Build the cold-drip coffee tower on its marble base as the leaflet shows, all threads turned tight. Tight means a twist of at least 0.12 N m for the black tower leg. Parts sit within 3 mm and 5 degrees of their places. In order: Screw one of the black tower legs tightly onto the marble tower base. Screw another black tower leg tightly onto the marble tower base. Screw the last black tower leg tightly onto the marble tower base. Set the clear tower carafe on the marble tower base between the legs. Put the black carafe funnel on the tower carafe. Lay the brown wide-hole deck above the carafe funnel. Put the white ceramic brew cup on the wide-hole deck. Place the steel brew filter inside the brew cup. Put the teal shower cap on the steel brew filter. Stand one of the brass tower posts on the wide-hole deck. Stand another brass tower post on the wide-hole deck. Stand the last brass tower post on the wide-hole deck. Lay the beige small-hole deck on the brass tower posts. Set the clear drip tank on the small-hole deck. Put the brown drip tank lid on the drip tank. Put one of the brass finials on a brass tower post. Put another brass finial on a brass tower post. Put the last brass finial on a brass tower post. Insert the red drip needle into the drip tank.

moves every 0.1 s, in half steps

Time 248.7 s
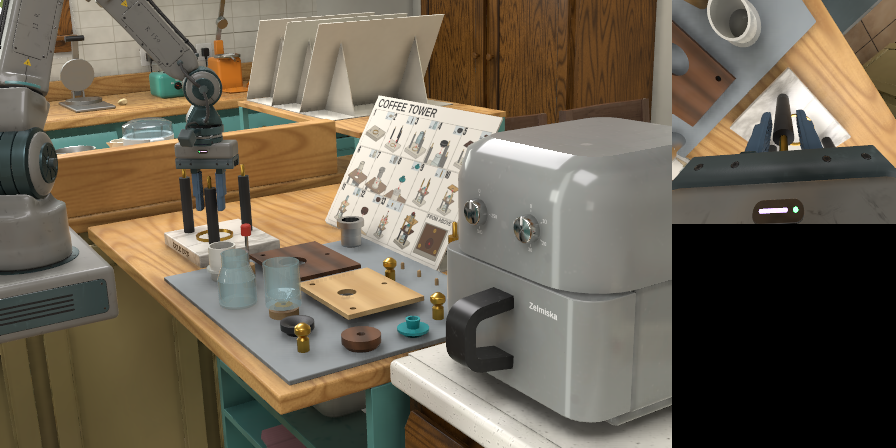C516 R438609661498600499400498506031e382485643

R501498501501382501500
R500498500501384501500
R499500499503384500500
R500500500503384500500
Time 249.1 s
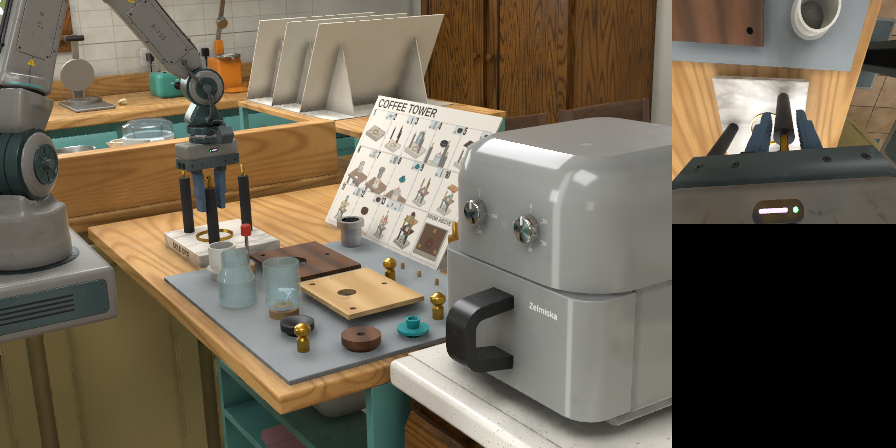C516 R438609661499600499427498431031e386483637

R500500500500384500500e514496483
R501500501500384500500
R500500500500384500500
R501500499501384501500
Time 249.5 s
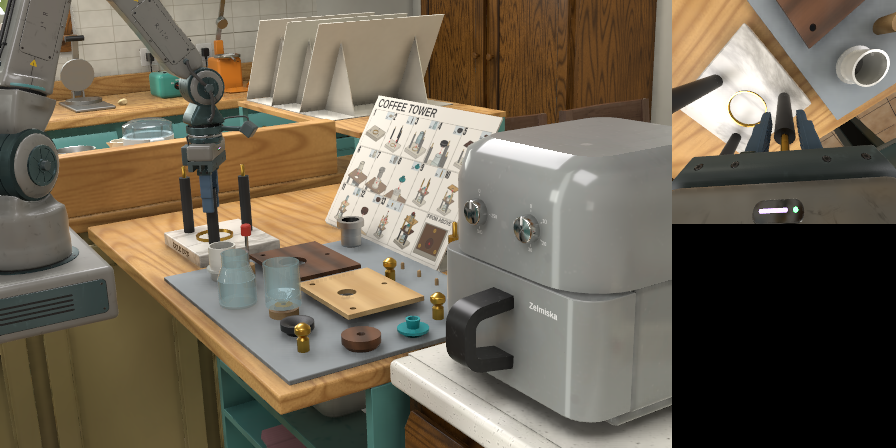C516 R438609661499600499499499400031e389482633

R501500499501382501500
R500498500500382500500
R500498500500384500500
R500500500500384500500
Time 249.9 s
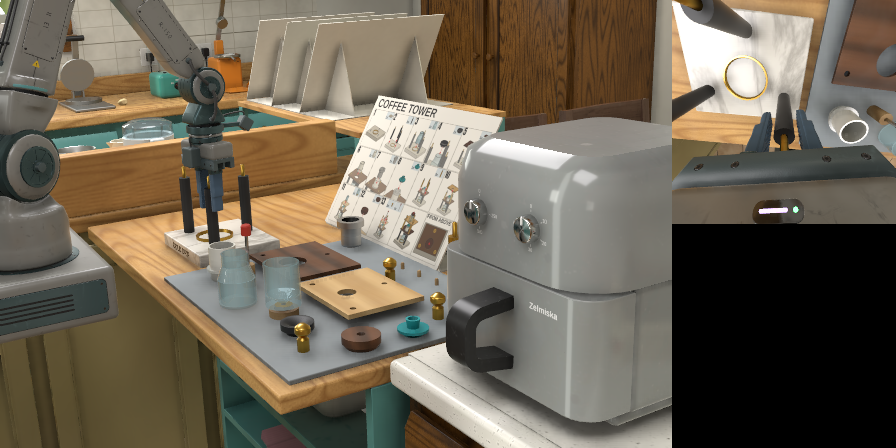C516 R438608661499600499572500431031e393481629

R500500500501384501500
R500500500501384501500
R499500499500384500500
R500500500500382500500
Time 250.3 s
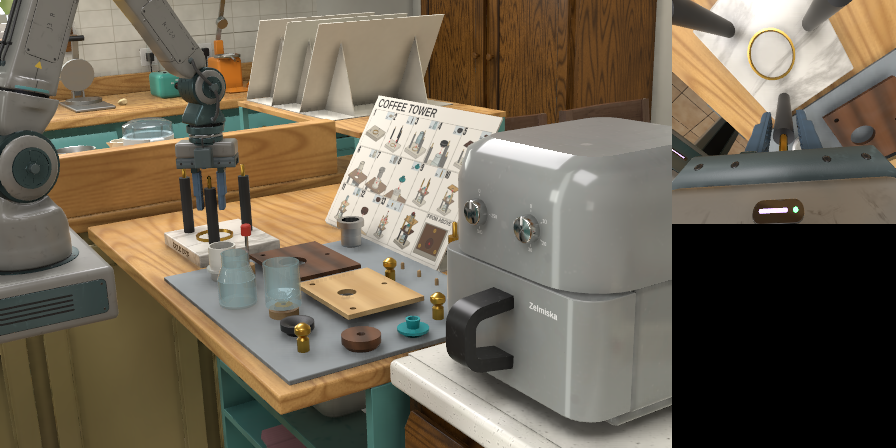C516 R438608661499600499600501505031e396481626

R500500500500382500500
R500500500501384501500
R500500500501384501500e508500489
R500500500500384500500
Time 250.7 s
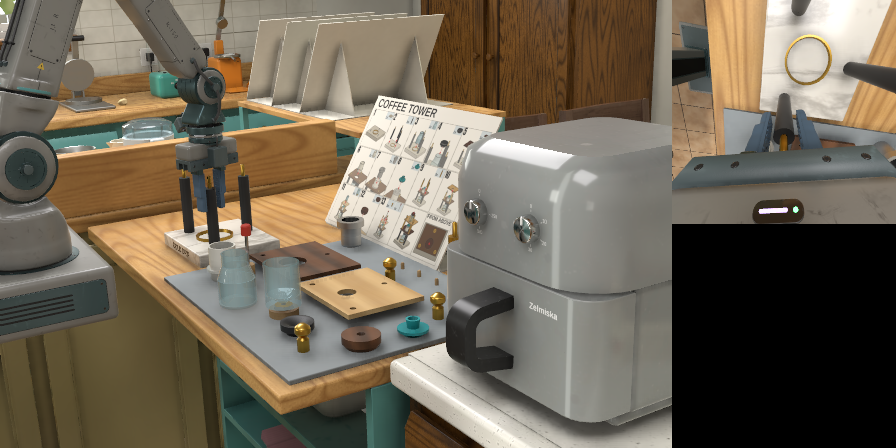C516 R438609661499600499565501576031e398481623

R500500500501382499500
R500500500500390500469
R501498499501424501500
R500500500500472500500
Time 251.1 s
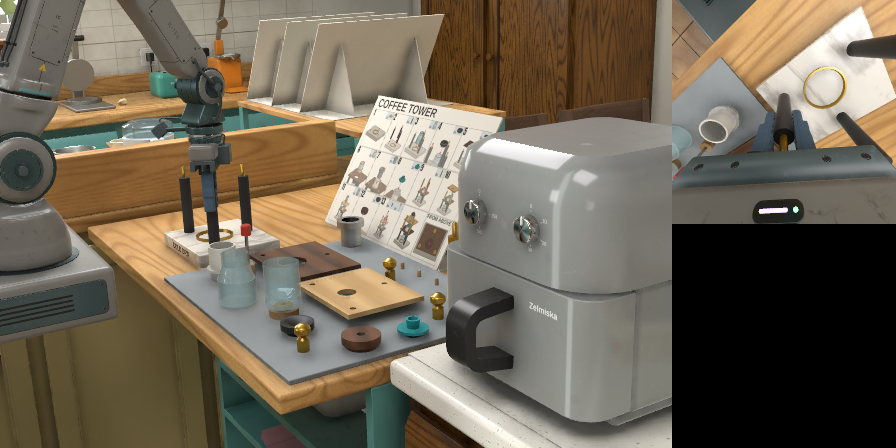C516 R438608661499600500499500600021e400481620

R500500500500536500500
R500500500500586500500
R500500500500614500500
R500500500500618500500
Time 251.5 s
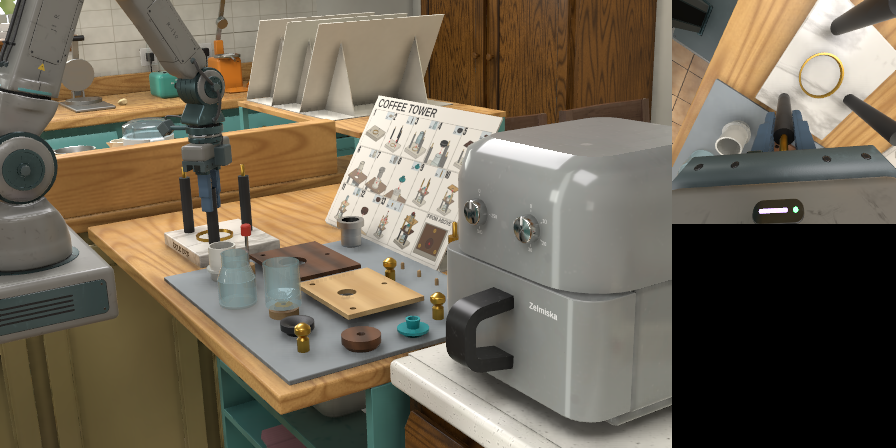C516 R438609661499600500543501590021e399481622

R500500500500618500500
R500500500500618500500
R500500500500620500500
R500500500500618500500
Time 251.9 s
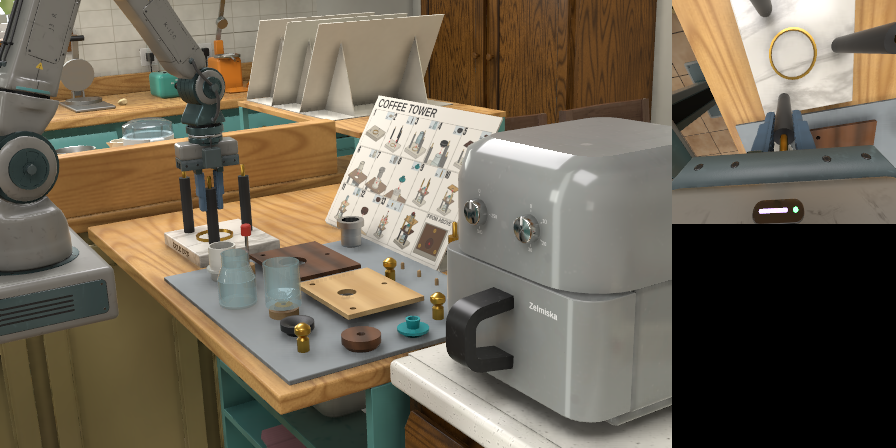C516 R438609661499600500595501530021e396481625

R500500500499618499500e482500522
R500500500499618499500
R500500500500618500500
R500500500499618501500
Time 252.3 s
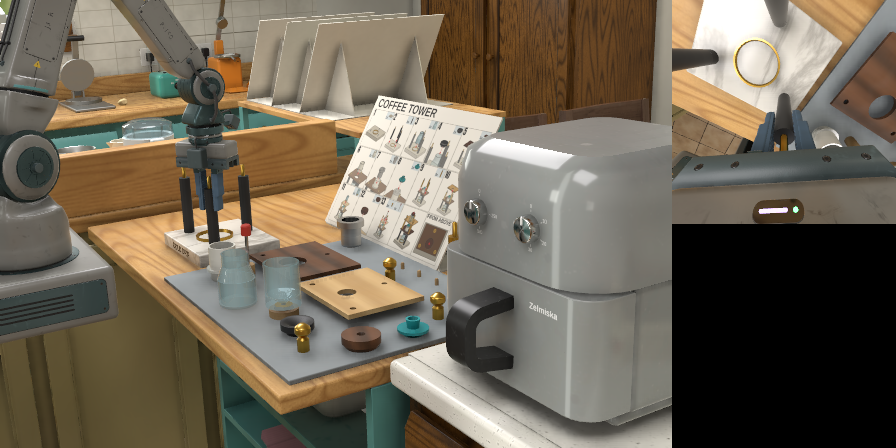C516 R438609661499600500587501450021e393481628

R499500499499618501500
R499500499497618500500
R499500499499618501500
R499500499499620501500e481506526
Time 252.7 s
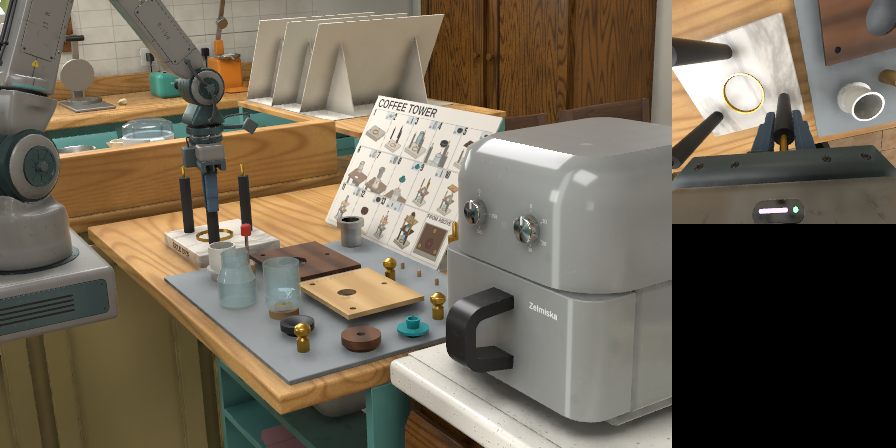C516 R438609661499600500523500403021e391482631

R499500499499620501500
R499500499499618501500
R499500499499618501500
R499502499499618501500
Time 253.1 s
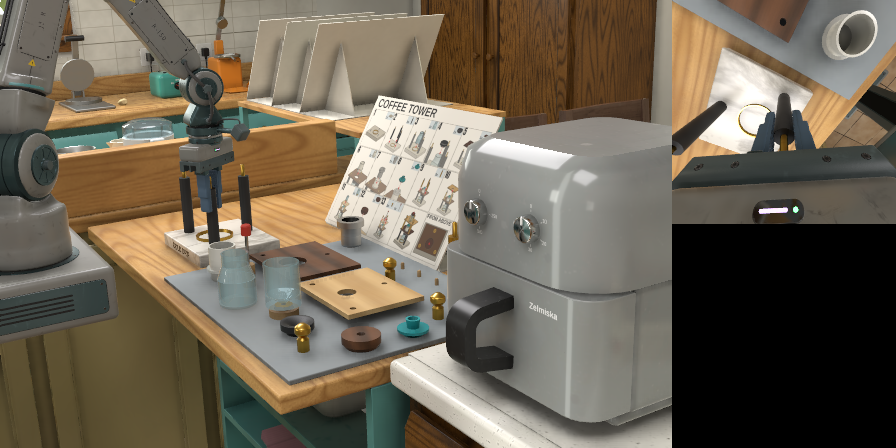C516 R438609661499600500444499417021e387483636

R499502499499618501500
R499502499499618501500
R499502499499618501500
R499502499499618501500e475516540
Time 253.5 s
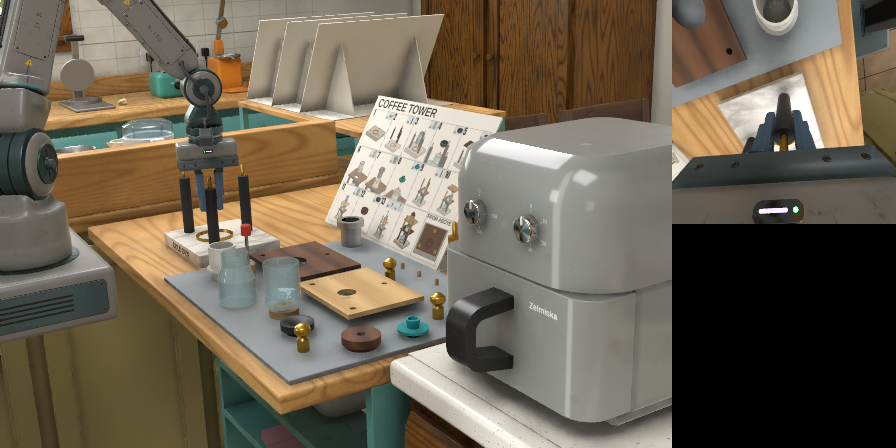C516 R438609661500600500401500485021e383484641

R499502499499618501500
R499502499499612501500
R499502499500574503500
hold
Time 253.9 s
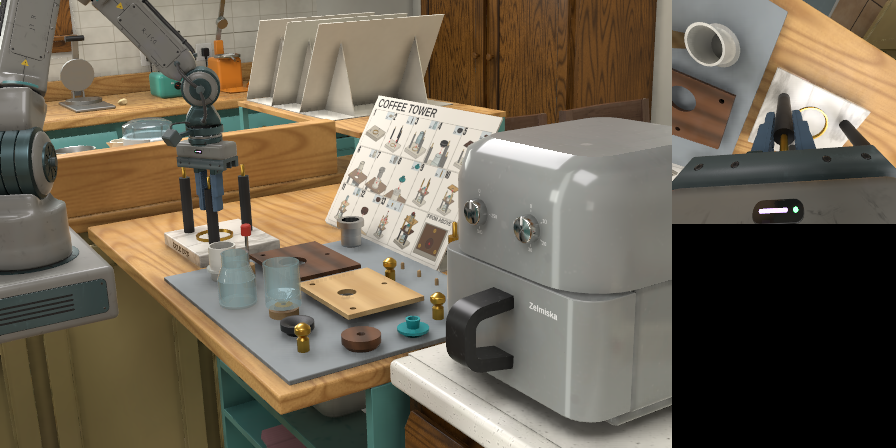C516 R438609661500600500416500554021e378487648

hold
hold
R499502499500496503510
R499502499500484503500
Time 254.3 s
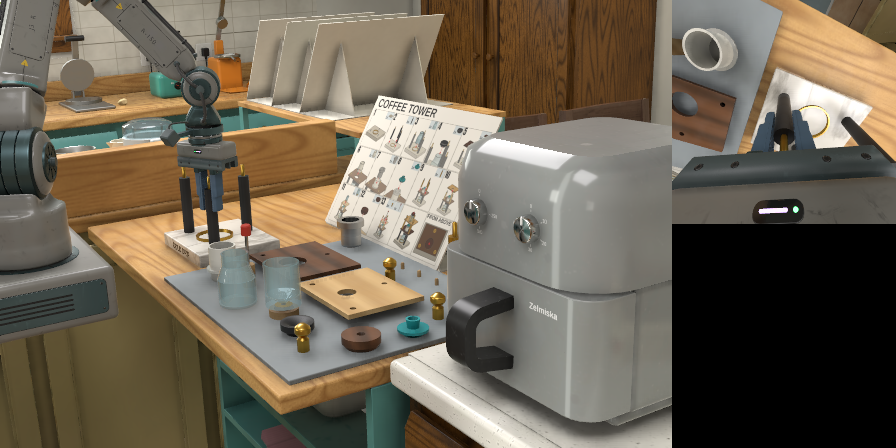C516 R438609661500600500417500555023e377487648

R499502499500446503500
R501500501500408500500
R501498501500388500500
R500498500501384501500
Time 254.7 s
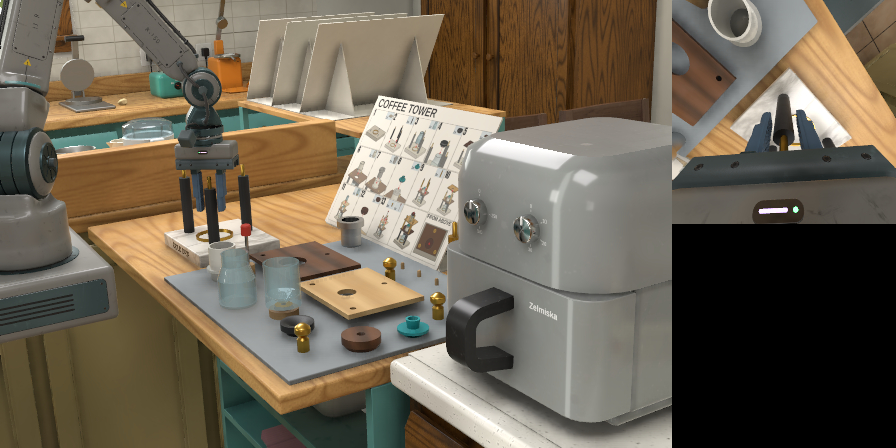C516 R438609661499600499400499506031e381485644

R500498500501384501500
R501500499501384501500
R500500500500384500500
R500500500500384500500
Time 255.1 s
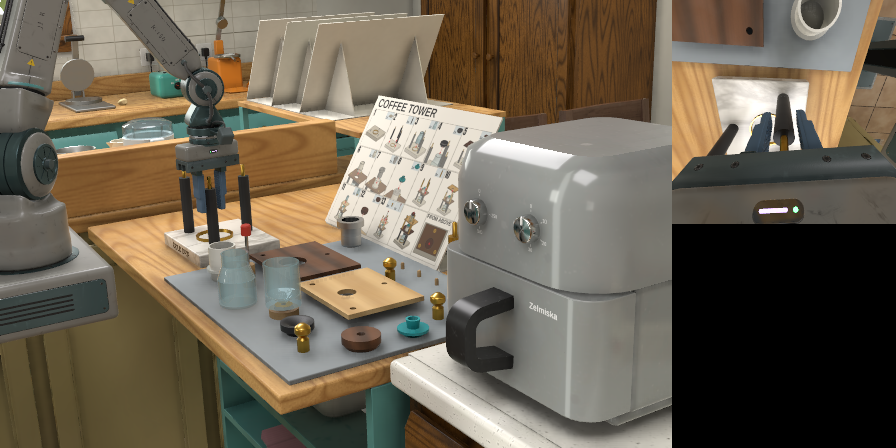C516 R438609661499600499427498432031e386483638

R500498500500382500500
R499498499501382501500
R500500500501384501500
R500500500501384501500
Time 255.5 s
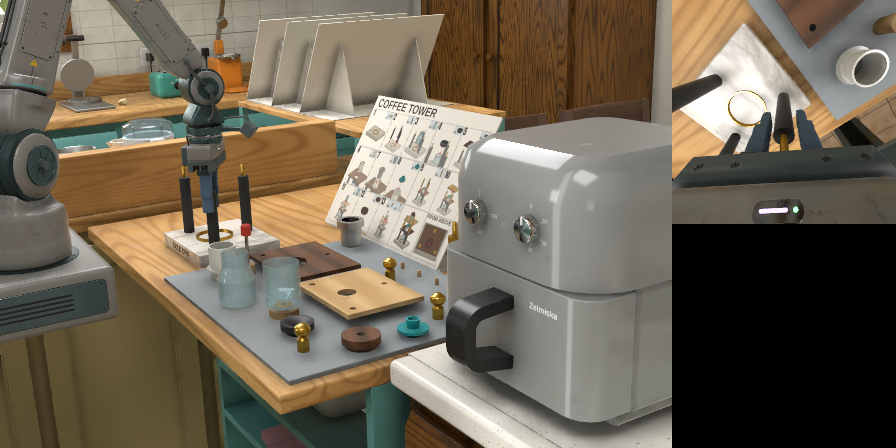C516 R438609661499600499500499400031e390482633

R501500501500384500500
R500498500500384500500
R500500500501384501500e508498486
R500500500501384501500
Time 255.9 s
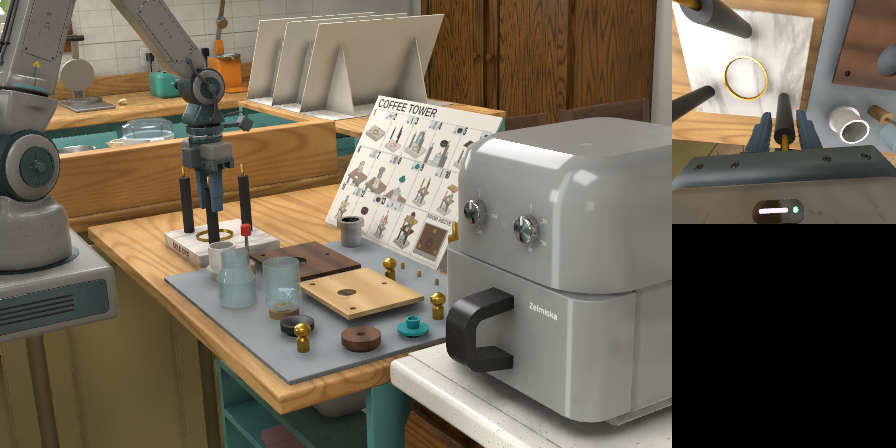C516 R438609661499600499572500431031e393481629

R500500500500382500500
R500500500500382500500
R500500497500384500500
R501500499501384501500
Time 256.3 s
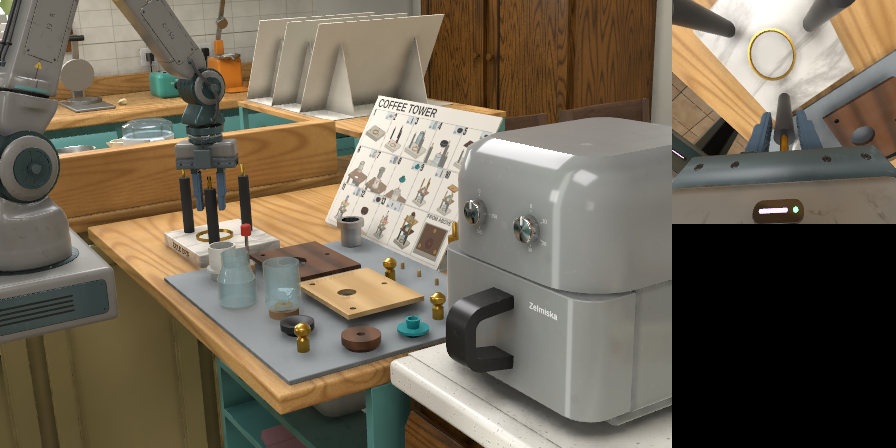C516 R438609661499600499600501505031e395481626

R500500500501384501500
R500500500500384500500
R500500500500384500500
R500500500500382500500
